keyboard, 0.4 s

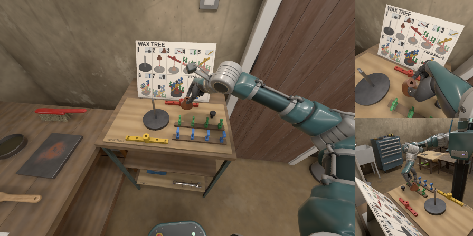R 47 381 450, -43 90 2, 4 0 100, 11, tips 15 29 124, 16 66 125, 6 44 64, -10 41 58, -21 40 52. Camera 1376, 0 75 66, 100 0 0

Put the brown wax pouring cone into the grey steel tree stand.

> a74 r54 s11 e2 x11 ring -1 1 -1
